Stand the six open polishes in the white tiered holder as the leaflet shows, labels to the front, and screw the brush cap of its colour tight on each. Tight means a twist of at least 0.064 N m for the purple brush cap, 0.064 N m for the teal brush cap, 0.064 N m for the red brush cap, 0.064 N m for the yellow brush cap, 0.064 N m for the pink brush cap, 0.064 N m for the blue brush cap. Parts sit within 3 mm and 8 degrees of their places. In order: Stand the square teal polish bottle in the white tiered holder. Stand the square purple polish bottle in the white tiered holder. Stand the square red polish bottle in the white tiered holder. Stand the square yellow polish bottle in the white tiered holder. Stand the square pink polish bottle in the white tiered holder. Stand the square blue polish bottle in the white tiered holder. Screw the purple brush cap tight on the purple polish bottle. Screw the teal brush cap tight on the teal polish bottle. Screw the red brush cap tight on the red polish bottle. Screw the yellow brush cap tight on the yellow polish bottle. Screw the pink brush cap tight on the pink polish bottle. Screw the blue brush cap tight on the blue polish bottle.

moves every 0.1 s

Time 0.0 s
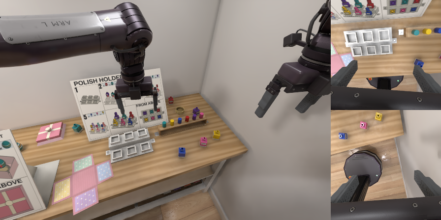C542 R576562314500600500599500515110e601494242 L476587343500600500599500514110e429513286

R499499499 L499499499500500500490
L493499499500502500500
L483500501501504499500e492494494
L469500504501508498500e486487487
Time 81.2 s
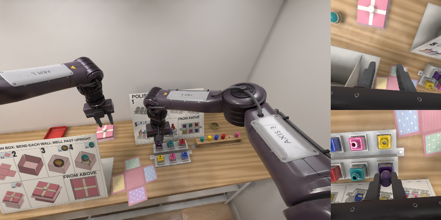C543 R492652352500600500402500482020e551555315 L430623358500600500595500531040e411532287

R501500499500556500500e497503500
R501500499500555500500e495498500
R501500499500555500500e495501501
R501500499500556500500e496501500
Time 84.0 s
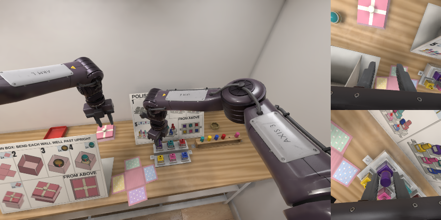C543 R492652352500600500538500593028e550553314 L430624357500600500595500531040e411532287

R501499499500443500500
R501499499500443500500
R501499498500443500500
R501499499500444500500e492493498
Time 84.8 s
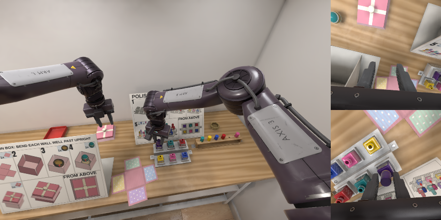C543 R492652352501600500402501521028e546545313 L430624358500600500595500531040e411532287

R501499499500443501500e498503500
R501499499500444500500e498503500
R501499499500443500500e497503500
R501499498500443500500e497503500
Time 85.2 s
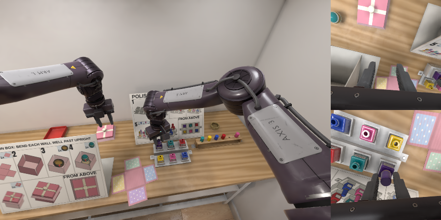C543 R492652352501600500422500438028e546545314 L430624358500600500595500531040e411532287

R501499499500445500500e498503500
R501499499500451500500
R501499499500459500472e498502500
R501499498500476500500
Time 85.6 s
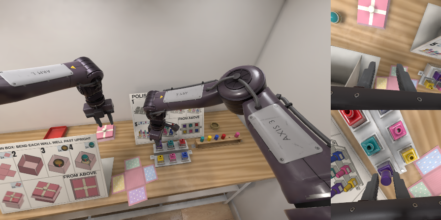C543 R492652352500600501478501402028e546544314 L430623358500600500595500531040e411532287

hold
hold
hold
hold
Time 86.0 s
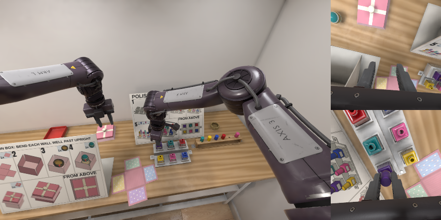C543 R492652352500600500480500402020e546545314 L430624358500600500595500531040e411532287

hold
hold
R501499499500517500500
R501499499500535500500
R501500499500547501500
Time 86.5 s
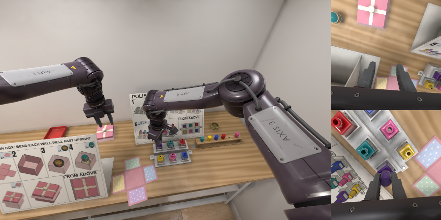C543 R492652352501600500456501410020e547547314 L430624358500600500595500531040e411532287

R501500499500554501500
R501499499500556500500
R501500499500556500500
R501500499500557500500
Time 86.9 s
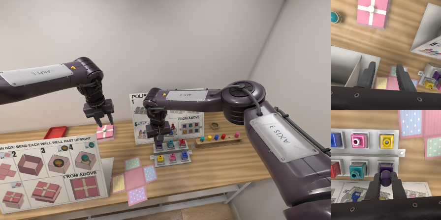C543 R492652352500600500403500474020e550554315 L430624358500600500595500531040e411532287

R501500499500557500500e498508500
R501500499500556500500
R501500499501556500500e497504501
R501500499501557500500e496499501
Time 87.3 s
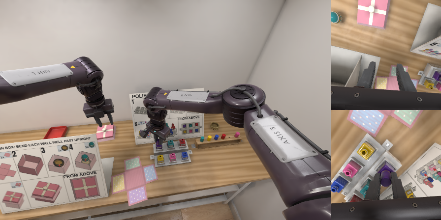C543 R492652352500600500425500566020e551557315 L430623358500600500595500531040e411532287

R501500499500557500500e495499500
R501500499500557500500e496502500
R501500499500557500500e496500500
R501499499500557500500
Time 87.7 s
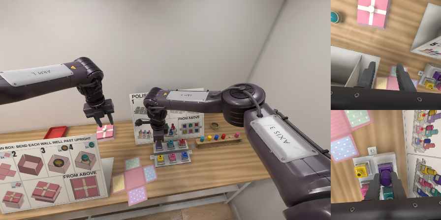C543 R492652352500600500502500600020e551556315 L430624358500600500595500531040e411532287

R501499499500557500500e498505500
R501500499500557500500e496500500
R501500499500557500500e497500499
R501500499501557500500e498503500
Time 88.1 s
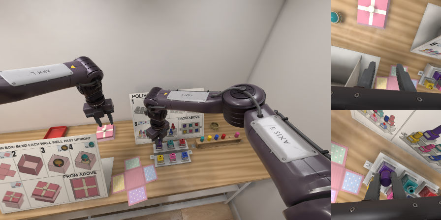C543 R492652352500600499571501571020e551556315 L430623358500600500595500531040e411532287

R501500499500556500500
R501500499500550500500e498509499
R501500498500541500500
R501499498500525500500
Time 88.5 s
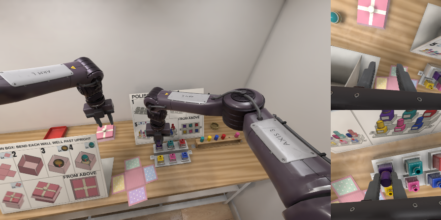C543 R492653352500600500600500500020e552559314 L430624358500600500595500531040e411532287

hold
hold
R501499499500501500514
hold
hold
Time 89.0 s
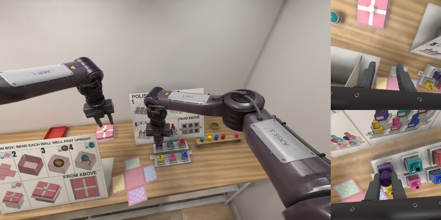C543 R492652352500600500600500496020e552560314 L430624357500600500595500531040e411532287

hold
hold
hold
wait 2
R501488498
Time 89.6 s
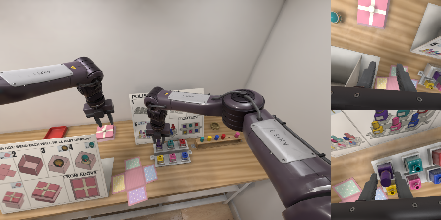C543 R492652352500600500600500496034e552560314 L430624357500600500595500531040e411532287

R503478499500497500500e501483500
R514479501500481500500e508477502
R527486503500463500500e516472500
R537491504500455500500e523472498
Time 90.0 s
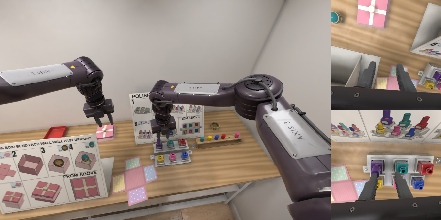C543 R500644353500600501594500534034e557550315 L430623357500600500595500531040e411532287

R542495505499453500500e526481497
R544497506499452500500e527489496
R544498506500452500500e526489495
R544500505500452500500e522487494
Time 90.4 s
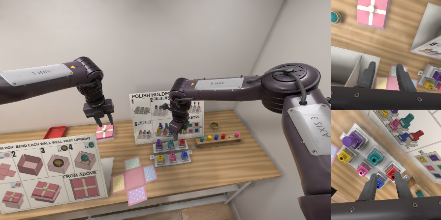C543 R519643356500600500547500588034e570542312 L430623357500600500595500531040e411532287

R543499505500451500500e521492494
R543500505500451500500e522500494
R542502506500452500500e522505494
R539504505500452500500e519510495
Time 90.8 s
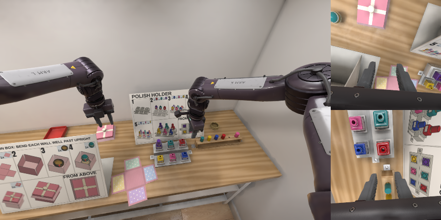C543 R537644359500600499475500597034e581541309 L430623358500600500595500531040e411532287

R537507504500452500500e517510495
R533510504501452500500e513511496
R527513503501455499500e508513498
R517514501500464499500e504513500
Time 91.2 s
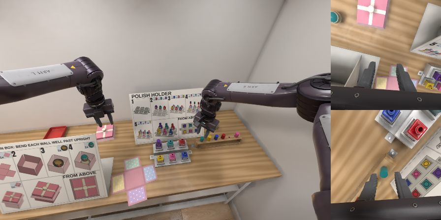C543 R551649361500600500419500558034e589545307 L430623358500600500595500531040e411532287

R508513500500475500500e498507502
R503507500500487500500e495503503
R500501499
hold
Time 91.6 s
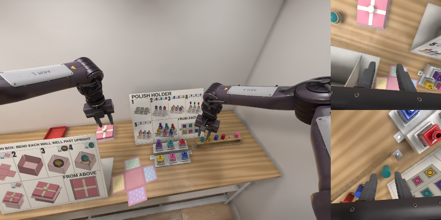C543 R552652361500600499410501544034e589547307 L430624358500600500595500531040e411532287

hold
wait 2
R499499499
hold
R499499498
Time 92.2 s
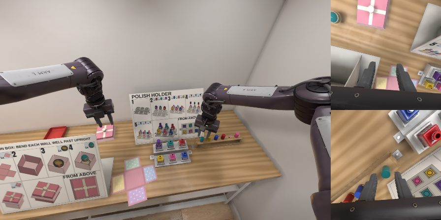C543 R552652361500600499410501544034e589547307 L430624358500600500595500531040e411532287

hold
hold
hold
R500506499
R500513499501500500500
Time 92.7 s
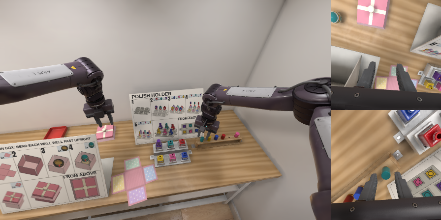C543 R552653361500600499410500544034e589547307 L430624358500600500595500531040e411532287

R500516499
R500515499
R500509499
hold
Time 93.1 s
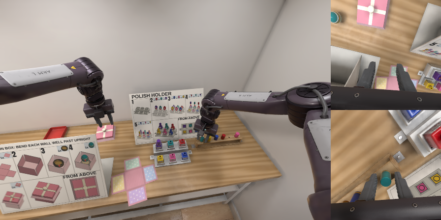C543 R552660361500600500410500544034e588551308 L430624357500600500595500531040e411532287

hold
R500498498500500500466
hold
hold
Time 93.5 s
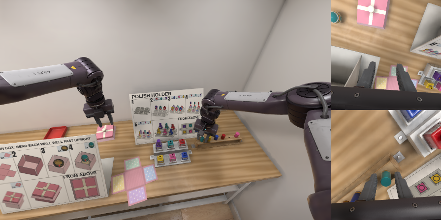C543 R552660361500600500410500544034e588551308 L430624358500600500595500531040e411532287

hold
hold
hold
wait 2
R500489499
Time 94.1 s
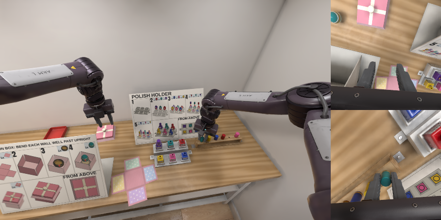C543 R552660361500600500410500544020e588551308 L430624358500600500595500531040e411532287

R499477499500498500500
R498469498500488500500
R497466498500476500500
R493470497500464500500e499489499
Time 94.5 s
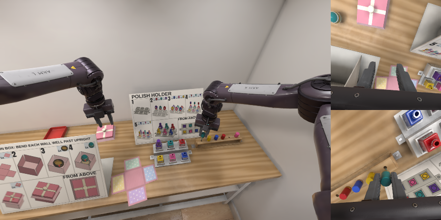C543 R551648361500600500403500526020e590544306 L430624357500600500595500531040e411532287

R488476496500456500500
R483482496499453500500
R479486496500453500500
R475490495500453500500e484495506
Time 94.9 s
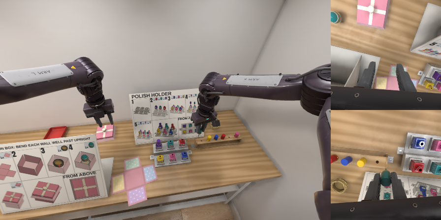C543 R544639360500600500409500458020e587538306 L430623358500600500595500531040e411532287

R472492494500452500500e482497507
R471494494500453500500
R469496494500453500500
R467498493500453500500e476500508
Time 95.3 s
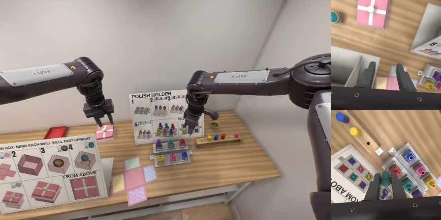C543 R531637358500600500461500408020e579535309 L430623358500600500595500531040e411532287

R467499493500453501500
R468501493500453501500
R468501494501453500500
R470502493500454500500
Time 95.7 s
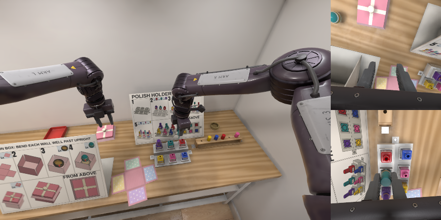C543 R517637355500600500533500405020e568534311 L430624358500600500595500531040e411532287

R473503494500456500500
R481504496500465501500
R490505498500477501500
R497503498500488500500
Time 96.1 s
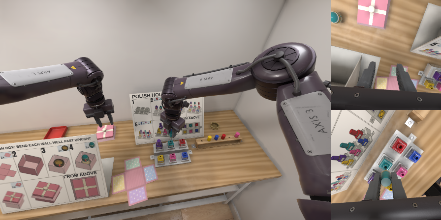C543 R508639354500600499576500435020e560532312 L430624358500600500595500531040e411532287

hold
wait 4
R501500499
hold
hold
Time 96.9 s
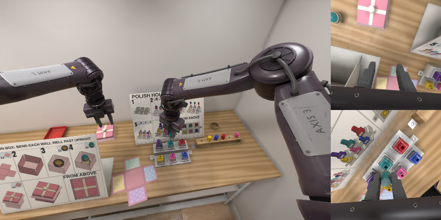C543 R508640354500600499578500438020e559532312 L430624358500600500595500531040e411532287

hold
R501506499
R502513499
R501517499501500500500
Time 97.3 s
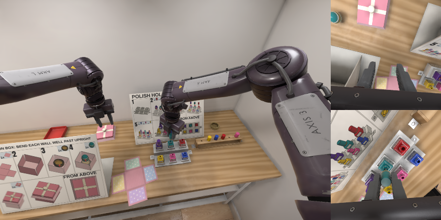C543 R508643354500600499578500438020e559534312 L430624358500600500595500531040e411532287

R501517499
R500514498
R500511498
R501509499
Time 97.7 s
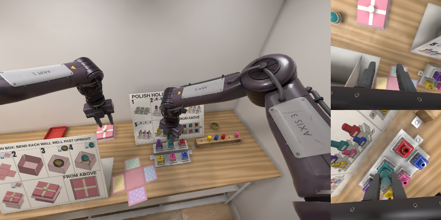C543 R508650354500600500578500438020e557538313 L430624357500600500595500531040e411532287

R501507499500502501500
R501503499500516501500
R501500499500533500500
R501500499500545500500
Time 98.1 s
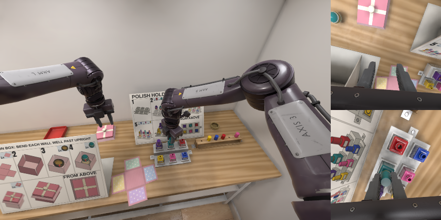C543 R508651354500600500552500415020e559541314 L430624358500600500595500531040e411532287

R501500499500552500500
R501500499500555500500
R501500499500555500500
R501500499500555500500
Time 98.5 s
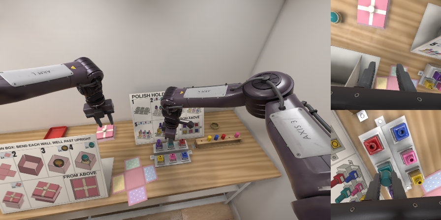C543 R508651354500600500472500404020e562548314 L430624358500600500595500531040e411532287

R501500499500555500500
R501500499501556500500
R501500499501556500500
R501500499500556500500e498510501
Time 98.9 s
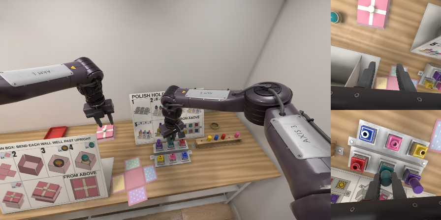C543 R508652354500600501414500449020e565555314 L430624358500600500595500531040e411532287

R501500499500555500500e495503502
R501500499500555499500e493501501
R501500499500555500500e496503501
R501500499500556500500e496503501
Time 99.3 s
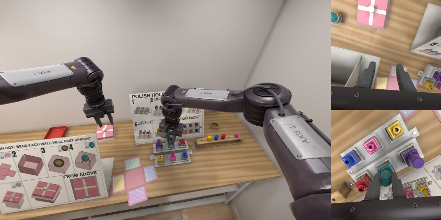C543 R508652354500600500409500541020e565555314 L430624358500600500595500531040e411532287

R501500499500555500500e495501502
R501500499500555499500e494500500
R501500498500556499500e494499501
R501500498500556500500
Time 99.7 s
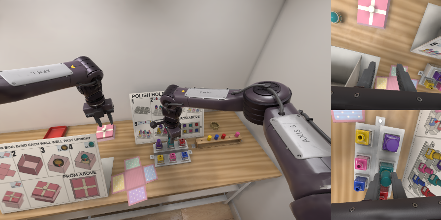C543 R508651354500600500461501592020e564554314 L430623358500600500595500531040e411532287

R501500499500555500500e497503500
R501500499500555500500e496500500
R501500499500555500500e496500501
R501500499500556500500e497502501
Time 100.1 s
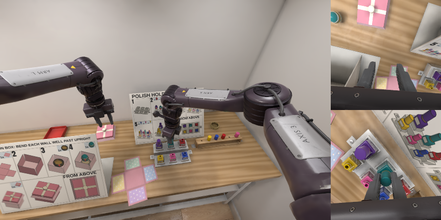C543 R508651354500600500553501585020e565555314 L430623358500600500595500531040e411532287

R501500499500556500500e497504501
R501500498500555500500e497502501
R501500498500554500500e497504501
R501500499500549500500
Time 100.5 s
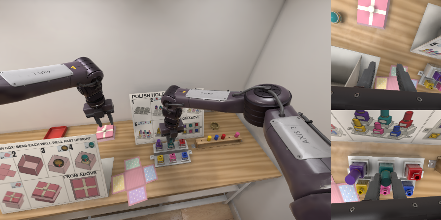C543 R508652354500600500598500518020e565556314 L430624358500600500595500531040e411532287

R501500499500540500514
R501500498500523500508
hold
hold
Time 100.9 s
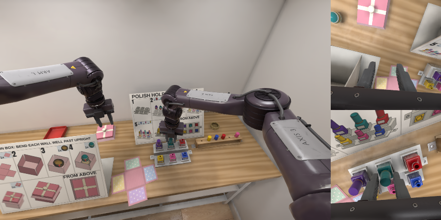C543 R508652354500600500599500489033e566559314 L430623358500600500595500531040e411532287

hold
R500499499500500500500
R500499499500497500500
R500499499500483500500e494495501
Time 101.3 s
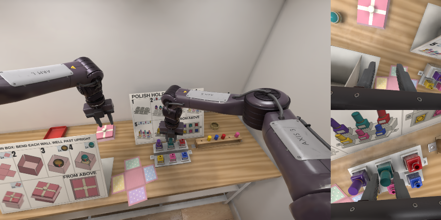C543 R508652354500600500600500495028e566559314 L430623357500600500595500531040e411532287

R501499499500467500500
R501499499500454500500e492489502
R501499498500446500500
R500498499500444501500
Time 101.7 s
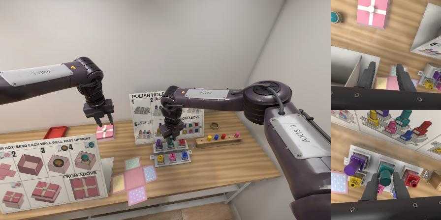C543 R508652354500600500578500562028e564554314 L430623357500600500595500531040e411532287

R500499499500443501500e492486501
R500500499501443500500
R500499499501443500500
R501499498500443500500e489486499
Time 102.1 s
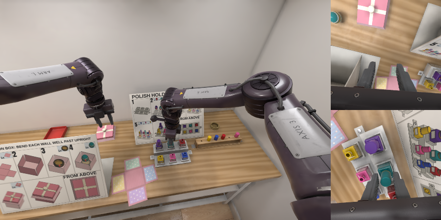C543 R508652354500600500502500600028e562548314 L430624358500600500595500531040e411532287

R501499499500443500500e491489499
R501499499500444500500e493496500
R501499499500444500500e495501501
R501500499500443500500e498504501
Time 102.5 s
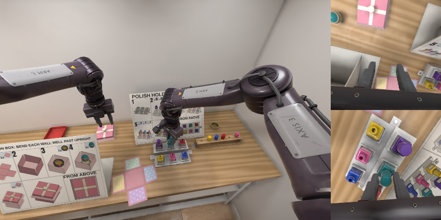C543 R508652354500600499425501566028e560544314 L430624358500600500595500531040e411532287

R501500499500443500500e499502500
R501499499500443500500e499501500
R500499498500443500500e498500500
R500499499500444501500e498500500
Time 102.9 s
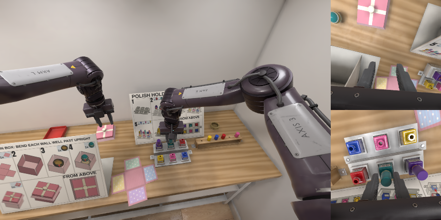C543 R508652354500600500401500484028e560544314 L430623358500600500595500531040e411532287

R501499499500443500500e498505501
R501499499501443500500e497504501
R501500499500444500500e497499500
R500500498500450500500e497501500
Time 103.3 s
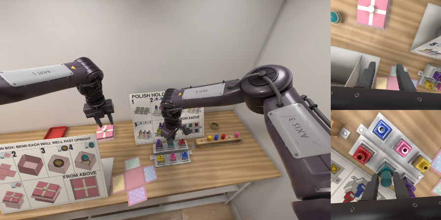C543 R508652354500600500447500415028e559544314 L430623357500600500595500531040e411532287

R500499499500460500472
R501498499500477500500
hold
R501500499
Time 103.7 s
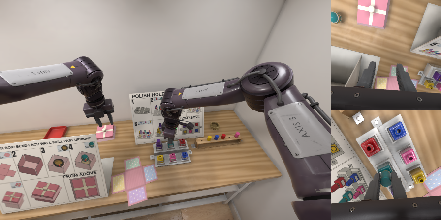C543 R508652354500600500474500403020e559543314 L430623358500600500595500531040e411532287

R501500499
hold
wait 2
R501500499500517500500
R501500499500535500500
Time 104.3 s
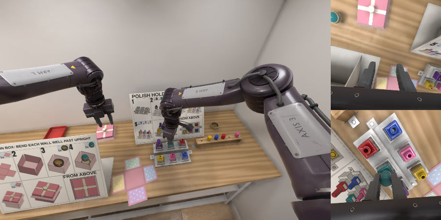C543 R508652354500600500463500407019e559544314 L430623358500600500595500531040e411532287

R501500499500546500500
R501500499500554500500
R501500499501557500500
R501500499501557500500
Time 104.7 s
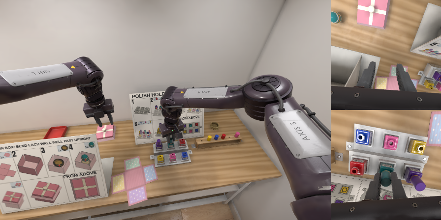C543 R508652354500600500405500470019e563550314 L430623358500600500595500531040e411532287

R501500499500556500500
R501500499500556500500
R501500499500557500500e498509501
R501500499500557500500e497503500
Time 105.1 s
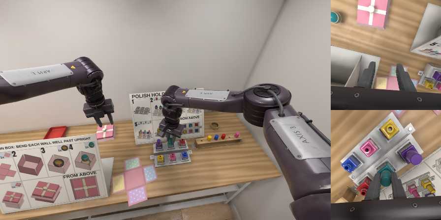C543 R508652354500600500416500554019e565556314 L430623358500600500595500531040e411532287

R501500499500557499500e494500500
R501500499500557499500e495502500
R501500499500557500500e497503501
R501500499500557500500e496500501
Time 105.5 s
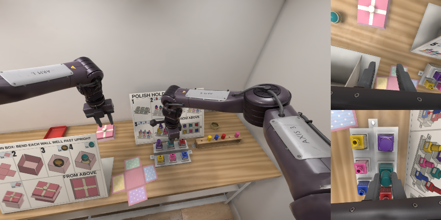C543 R508652354500600500477500597019e565556314 L430623358500600500595500531040e411532287

R501500499500557499500e495501499
R501500498500557499500e495501500
R501500498500557500500e497502501
R501500499500557500500e498505500
